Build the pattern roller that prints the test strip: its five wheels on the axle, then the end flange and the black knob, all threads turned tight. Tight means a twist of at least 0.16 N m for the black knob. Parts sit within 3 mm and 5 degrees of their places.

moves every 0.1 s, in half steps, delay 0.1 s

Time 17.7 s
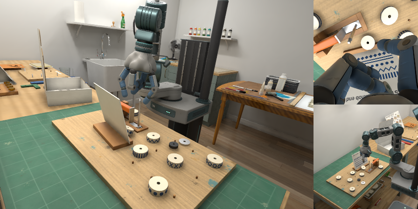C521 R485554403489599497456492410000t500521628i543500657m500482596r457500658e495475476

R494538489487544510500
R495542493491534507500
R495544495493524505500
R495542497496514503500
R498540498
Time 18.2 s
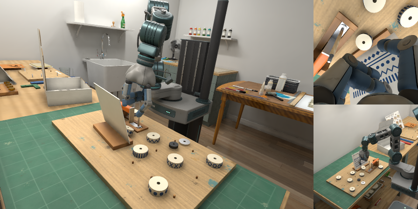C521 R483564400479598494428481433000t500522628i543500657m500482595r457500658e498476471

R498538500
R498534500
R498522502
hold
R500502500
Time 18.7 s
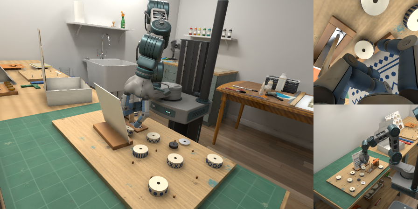C521 R483573400478598495427480435000t500522627i543500657m500482595r457500658e498476467

hold
hold
R498510500
R496522501
R496530501
R496530499
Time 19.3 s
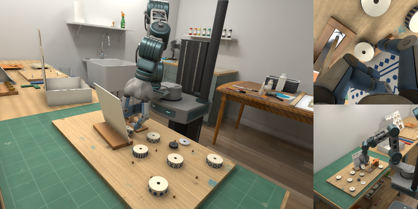C521 R482575400479598494427480435000t500522627i543500657m500482595r457500658e498476466

R496528499498500500500
R496524501
R496518501
R498512498
R500508500
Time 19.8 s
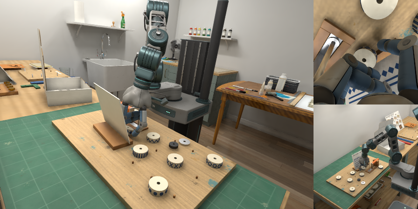C521 R481582400478597494427480435000t500522627i543500657m500482595r457500658e498477462

hold
R500500500
hold
hold
Ri494500502r506500502
hold
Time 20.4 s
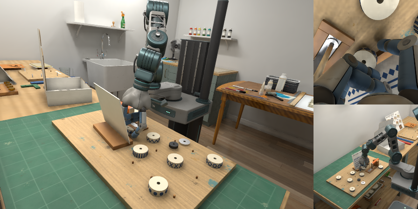C521 R481583400478597494427480435000t500522627i543500657m500482595r457500658e497477461

hold
Ri494500501r506500501
Ri494500501r506500501
Ri494500501r506500501
Ri494500501r506500501
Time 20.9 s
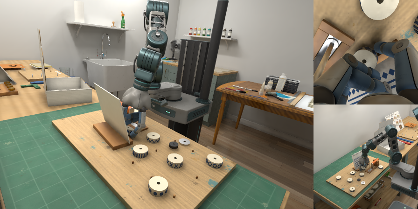C521 R481583400478597494427480435000t500522627i534500660m500482595r465500660e498477461

Ri494500501r506500501
Ri494500501r506500501
Ri494500501
Rr506500500
Ri494500500r506500500
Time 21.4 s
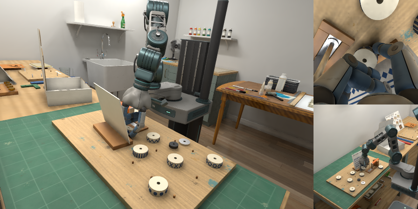C521 R481583400478597494427479435000t500522627i531500663m500482595r467500663e498477462

Ri492500499r507500500
R500498500i492500499
R504490499
R512482496
R519474491
R526472486
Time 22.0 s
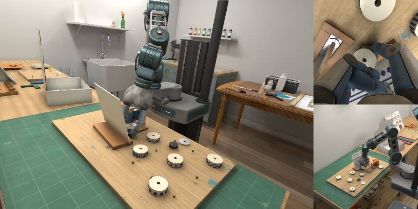C521 R483580399479597494427480435000t500522627i531500664m500482595r467500665e498477463

R532472485
R540476482
R548480483502500498500
R553486487503500494500
R558492494504500487500
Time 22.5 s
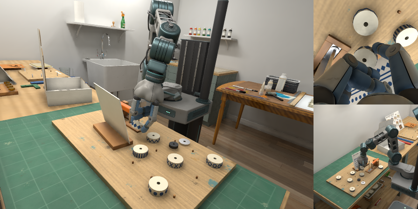C521 R493574395480598494427481435000t500522627i531500664m500482595r467500665e502477462

R555498507504500483500
R550504523505500481500
R542508539506500483500
R531512546504500483500
R523516547504500487500
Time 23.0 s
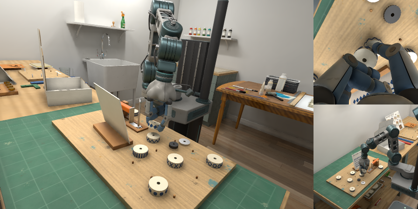C521 R507575400493600498425494434000t500522627i531500664m500482595r467500665e502476464

R514516546503500490500
R512516541
R507514537501500496500
R506516529
R503516520
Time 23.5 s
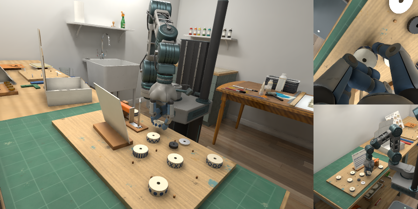C521 R510579411500600500424500434000t500522627i531500664m500482595r467500665e500475471

R502512512
R501506506
hold
hold
R500506500
R500514500
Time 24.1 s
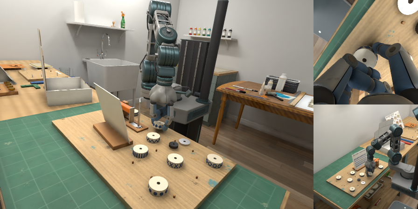C521 R511581413500600500424500434000t500522627i531500664m500482595r467500665e500475472

R500514500
R500510500
hold
hold
hold
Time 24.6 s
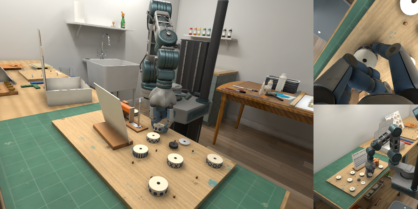C521 R511584413500600500424500434000t500522627i531500664m500482595r467500665e500476470

Ri506500499r494500499
hold
Ri506500499r494500499
R500502500i506500499m500495499r494500499
Ri506500498r494500498
Ri506500498r494500498
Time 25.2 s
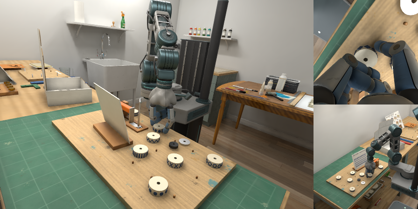C521 R511584413500600500424500434000t500522627i537500663m500482595r461500663e500476470

Ri506500498r494500498
Ri506500498r494500498
Ri505500498r496500498
Ri502500498r499500498
Ri499500498r502500498
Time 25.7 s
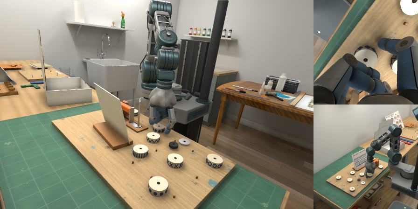C521 R511584413500600500424500434000t500522627i545500660m500482595r453500661e500476470

Ri497500498r504500498
hold
R500492500
R500480500r501500499
R498472498
R497472496
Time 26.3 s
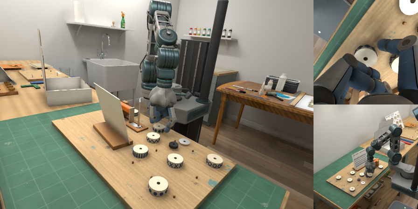C521 R511582413500600500424500434000t500522627i543500658m500482595r456500658e500475471

R497478496
hold
hold
hold
Rt500501502i498500500r502500500
Rt500488515
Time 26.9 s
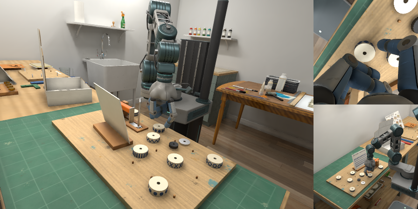C521 R510578413500600500424500434000t500522627i543500658m500482595r457500657e499475473

Rt500482518
Rt500484513m500496500
Rt500486507m500497502
Rt500486506
Rt500486506
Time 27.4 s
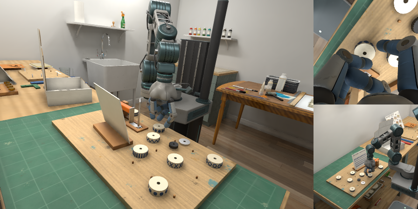C521 R510578413500600500424500434000t500503646i541500658m500477596r459500657e499475473

Rt500484506m500500501
Rt500484505
Rt500484504
Rt500484503
Rt500483503
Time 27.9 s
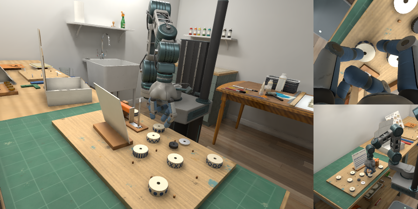C521 R510578413500600500424500434000t500479654i541500658m500477598r459500657e499475473

Rt500485502
Rm500503511
Rm500504512
Rt500498500m500504512
Rm500505511
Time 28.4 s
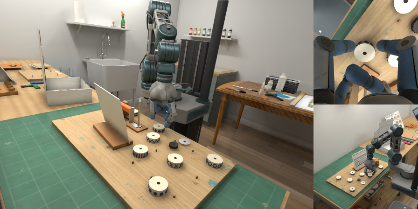C521 R510578413500600500424500434000t500460657i541500658m500478605r459500657e499475473

Rm500506511
Rm500507511
Rm500507511
Rm500508511
Rm500508510
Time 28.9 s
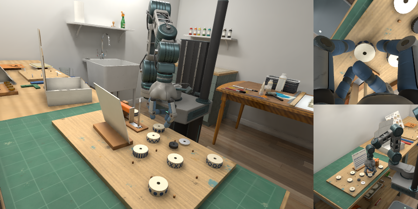C521 R510578413500600500424500434008t500459657i541500658m500486620r459500657e499475473

Rm500509510
Rm500509510
Rm500510509
Rm500510509
Rm500494500
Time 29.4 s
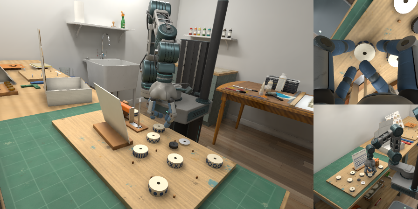C521 R510578413500600500424500434020t500459657i541500658m500498635r459500657e499475473

Rm500511508
Rm500512508
Rm500511508
Rm500512507
Rm500513507
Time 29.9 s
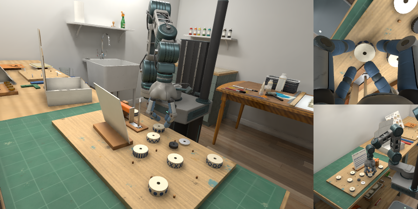C521 R510578413500600500424500434033t500459657i541500658m500511645r459500657e499475473

Rm500513506
Rm500513506
Rm500514505
Rm500514504
Rm500514504
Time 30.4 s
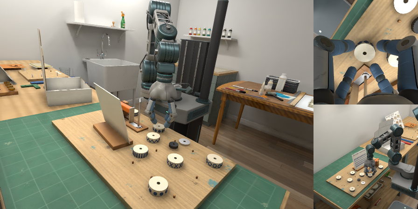C521 R510578413500600500424500434049t500459657i541500658m500527654r459500657e499475473

hold
hold
Ri501500500
hold
hold
R500508502t500505500i495500500m500494500r505500500
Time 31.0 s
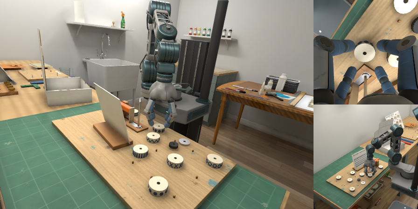C521 R510578413500600500424500434063t500459657i542500658m500541658r459500657e499475473

R501518504
R501526504t500505500i495500500
R500528502t500505500i495500500m500494500r505500500
R500520500t500505500i495500500m500494500r505500500
R500512500t500505500i495500500
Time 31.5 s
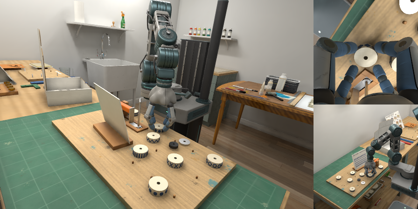C521 R511583413500600500424500434049t500466657i535500658m500534658r464500657e500475471

Rt500505500i495500500m500494500r505500500
Rt500499500i495500500m500499499r505500500
R500502500t500505498i493500498m500491497r507500498
Rt500514494i479500491m500477490r520500491
Rt500524489i467500482m500465481r533500482
Rt500525488i464500479m500462478r536500480
